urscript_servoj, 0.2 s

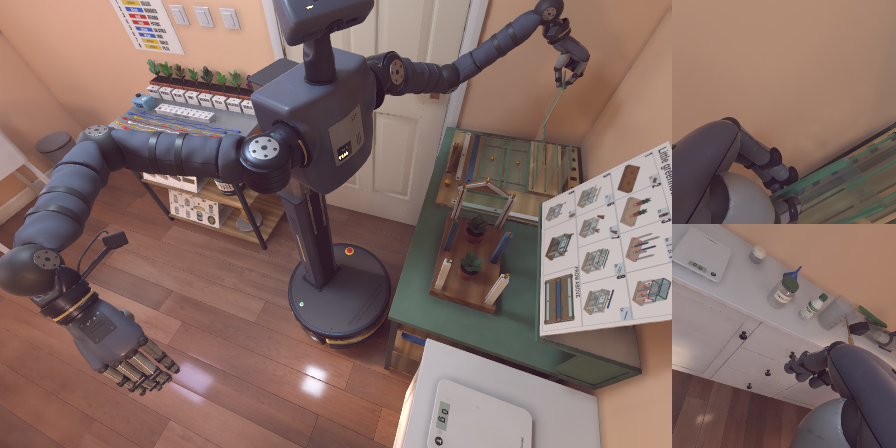R joints 75 144 -74 105 127 -65 -42, 160 -620 358, 0 0 -100, 100 0 0, 96, tips 15 -12 123, 21 106 124, 4 106 125, -13 107 122, -28 104 102. L joints 23 62 29 84 54 -93 -3, 468 647 344, 8 -4 -100, -95 -32 -7, 0, tips 15 -38 124, 24 -50 125, 6 -52 125, -10 -43 56, -22 -42 51. Torso joints 775. Base. Camera 555 -517 913, -44 44 -79, 77 63 -8
servoj([1.3166, 2.5206, -1.2870, 1.8309, 2.2171, -1.1411, -0.7305]) # right
rq_move(0) # right
set_thumb([0.015, -0.012, 0.123]) # right
set_index([0.021, 0.106, 0.124]) # right
set_middle([0.004, 0.106, 0.125]) # right
set_ring([-0.013, 0.107, 0.122]) # right
set_little([-0.028, 0.104, 0.102]) # right
servoj([0.3950, 1.0821, 0.5078, 1.4728, 0.9359, -1.6222, -0.0510]) # left
rq_move(255) # left
set_thumb([0.015, -0.038, 0.124]) # left
set_index([0.024, -0.050, 0.125]) # left
set_middle([0.006, -0.052, 0.125]) # left
set_ring([-0.010, -0.043, 0.056]) # left
set_little([-0.022, -0.042, 0.051]) # left
set_torso([0.775])
set_base([0.000, 0.000, 0.0000])

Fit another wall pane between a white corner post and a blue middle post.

servoj([0.2707, 1.0128, 0.6406, 1.7152, 0.9234, -1.7455, 0.0682]) # left
rq_move(254) # left
set_thumb([0.017, -0.055, 0.117]) # left
set_index([0.021, -0.041, 0.122]) # left
set_middle([0.006, -0.045, 0.121]) # left
set_little([-0.021, -0.041, 0.052]) # left
set_base([0.000, 0.000, 0.0002])
